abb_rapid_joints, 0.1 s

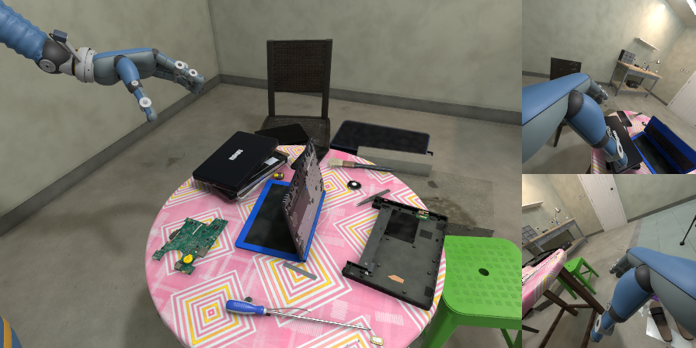R joints 114 35 -5 133 -33 74 46, 556 -319 598, 50 66 -57, 78 -62 -4, 154, tips 26 -17 196, 37 167 199, 7 168 200, -22 168 194. L joints 170 27 -29 127 -57 33 76, 651 470 948, 55 -59 -59, -78 -61 -12, 154, tips 26 17 196, 37 -167 198, 7 -168 200, -22 -169 194. Torso joints 20. Camera 659 -382 1298, 19 76 -62, 95 -30 -7
T_ROB_R: MoveAbsJ [113.9,35.5,-4.5,132.9,-33.4,74.4,45.8], vmax, fine, tool0;
T_ROB_R: g_MoveTo 153.6;
T_ROB_R: Set_thumb [26.3,-17.3,196.4];
T_ROB_R: Set_index [37.1,167.0,198.5];
T_ROB_R: Set_middle [7.0,167.8,199.6];
T_ROB_R: Set_ring [-22.1,168.4,193.7];
T_ROB_L: MoveAbsJ [170.4,26.8,-29.2,126.5,-57.0,33.5,76.0], vmax, fine, tool0;
T_ROB_L: g_MoveTo 153.6;
T_ROB_L: Set_thumb [26.5,17.3,196.4];
T_ROB_L: Set_index [37.1,-167.0,198.5];
T_ROB_L: Set_middle [7.0,-167.7,199.6];
T_ROB_L: Set_ring [-22.1,-168.6,193.6];
Set_torso [20.4];

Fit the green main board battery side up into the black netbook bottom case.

T_ROB_R: MoveAbsJ [113.8,35.4,-4.5,132.9,-33.4,74.4,45.7], vmax, fine, tool0;
T_ROB_L: MoveAbsJ [170.3,26.5,-29.3,126.5,-57.2,33.7,76.4], vmax, fine, tool0;
Set_torso [19.2];
